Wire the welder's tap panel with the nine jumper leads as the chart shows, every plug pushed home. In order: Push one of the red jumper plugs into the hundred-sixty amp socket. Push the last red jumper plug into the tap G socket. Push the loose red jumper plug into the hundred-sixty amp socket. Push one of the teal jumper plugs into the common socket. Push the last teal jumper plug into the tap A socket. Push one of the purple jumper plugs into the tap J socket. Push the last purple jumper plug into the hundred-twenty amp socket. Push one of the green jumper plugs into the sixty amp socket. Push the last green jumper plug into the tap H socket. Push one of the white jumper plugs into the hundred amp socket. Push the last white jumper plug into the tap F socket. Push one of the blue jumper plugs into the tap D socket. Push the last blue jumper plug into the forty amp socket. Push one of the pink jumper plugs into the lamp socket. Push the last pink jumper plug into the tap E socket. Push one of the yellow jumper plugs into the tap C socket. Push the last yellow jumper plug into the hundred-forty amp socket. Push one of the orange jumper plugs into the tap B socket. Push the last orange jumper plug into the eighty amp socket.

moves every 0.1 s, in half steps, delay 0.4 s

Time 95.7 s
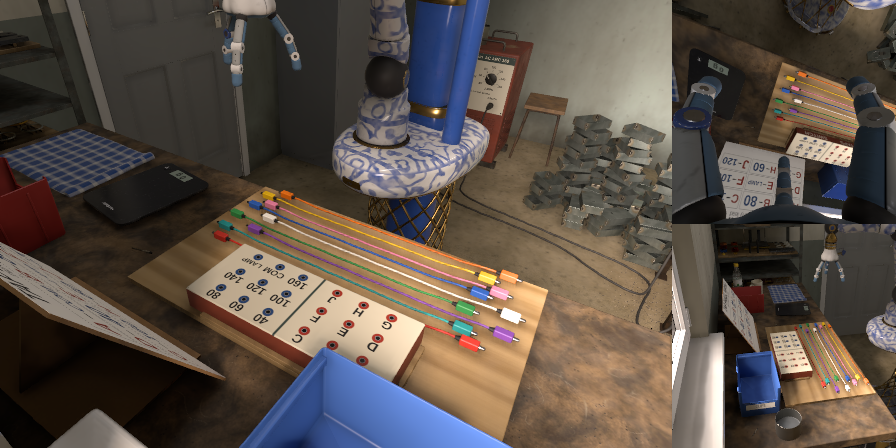C536 R464558457500600500574500433142t500418647i571541647m429541647e524499513

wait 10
R500494500
R500480500e500482500
R500464500e500464500
R500458500e500456500
R500462500e500458500
R500476500e500470500
hold
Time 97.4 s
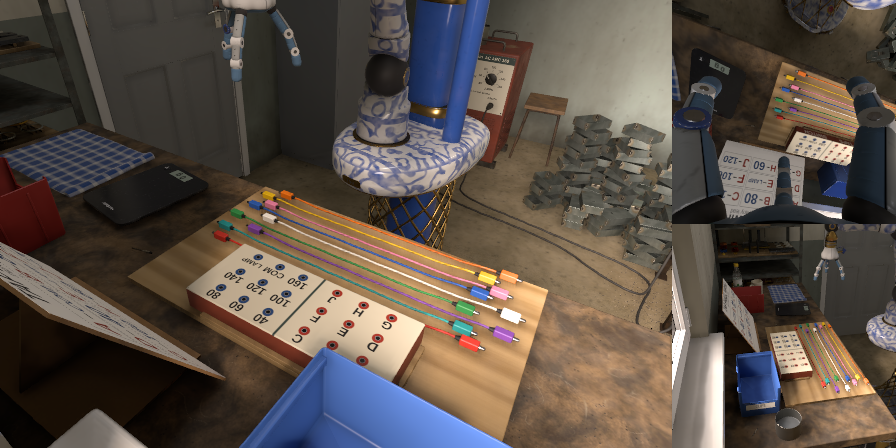C536 R464552457500600500574500433142t500418647i571541647m429541647e524495513

R500498500
hold
hold
hold
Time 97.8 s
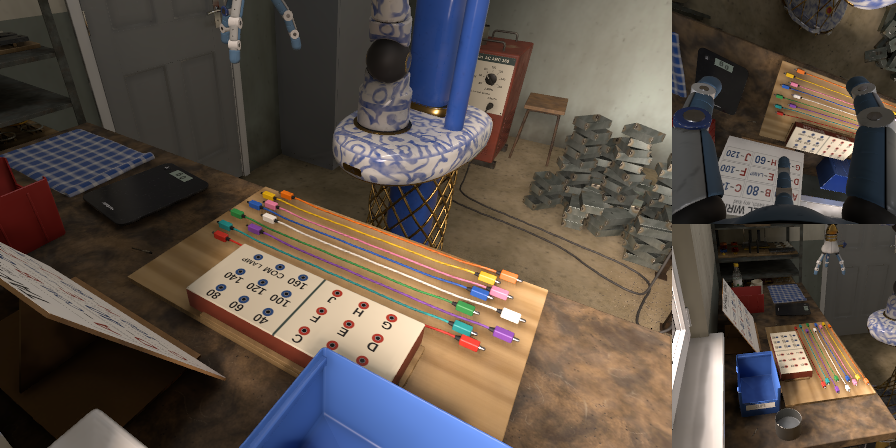C536 R464548457500600500574500433142t500418647i571541647m429541647e524489513

B501502501
B505509505
B511520511
B516532516
R502500496 B521541521
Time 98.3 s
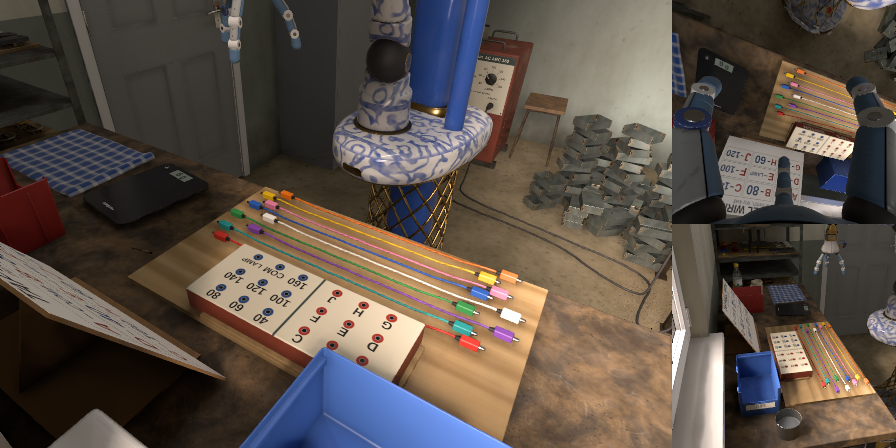C536 R464548457500600500574500433142t500418647i571541647m429541647e524489512

B524548525
B526553528
B527555529
B527554528
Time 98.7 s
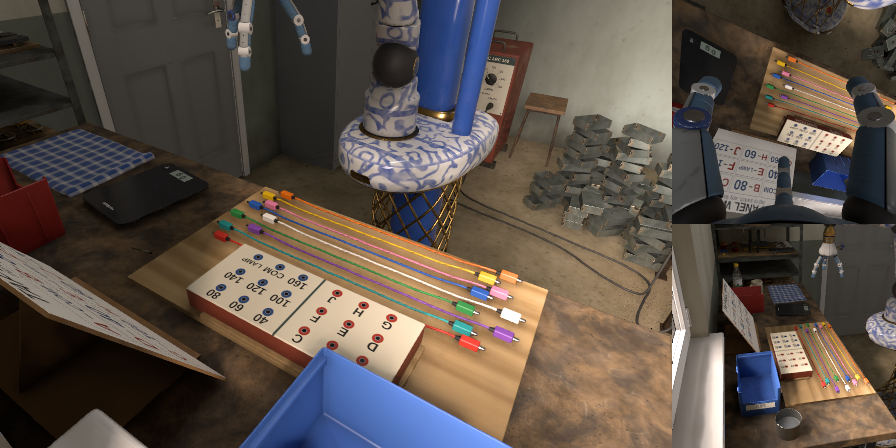C536 R473548440500600500577500436142t500418647i571541647m429541647e530489498

B525550526
B522542522
B517533517
B511522511
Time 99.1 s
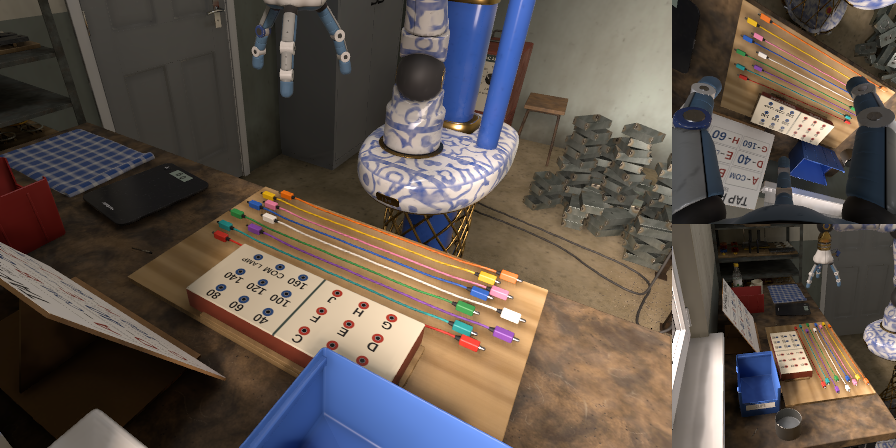C536 R492548409500600500582500443142t500418647i571541647m429541647e544489472

B505510505
hold
hold
hold
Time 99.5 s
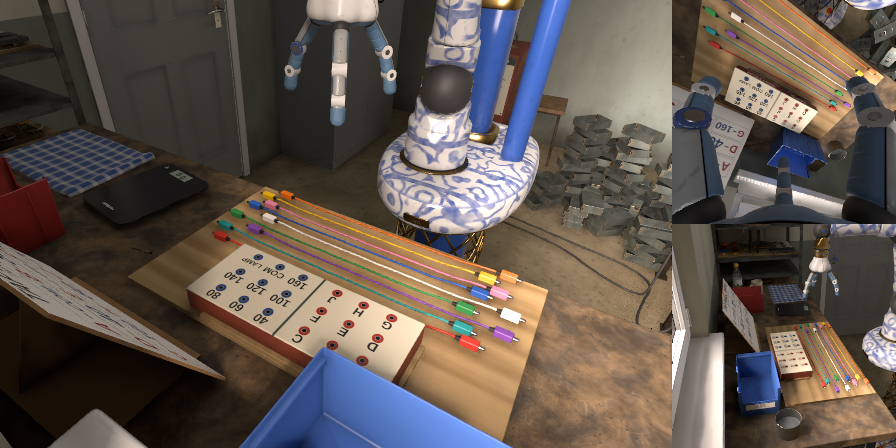C536 R505548391500600500585501448142t500418647i571541647m429541647e554489457

hold
hold
R494506502502500502500t500502500i498499500m502499500
R488514504502502504500t500508500i493496500m507496500
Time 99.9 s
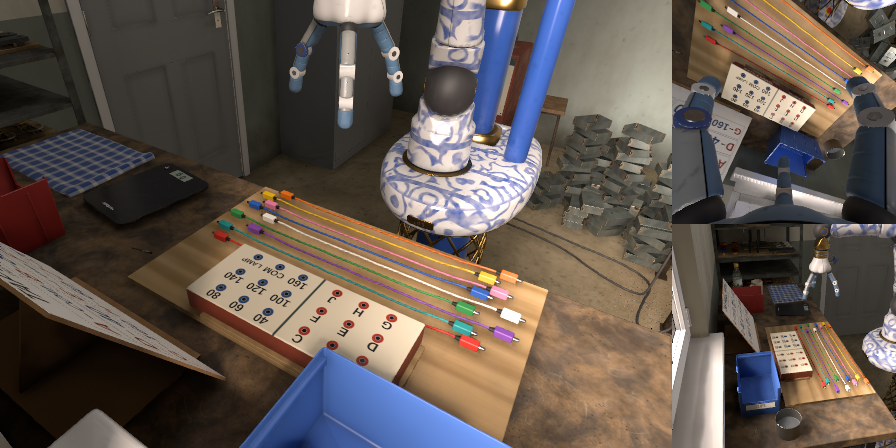C536 R506548391500600500585500448142t500418647i571541647m429541647e554489456

R480520508504504506500t500512500i490494500m510494500
R476526510506504506500t500511500i491495500m509495500
R472532510508504508500t500508500i491495500m509495500
R468534512508504510500t500506500i491495500m509495500
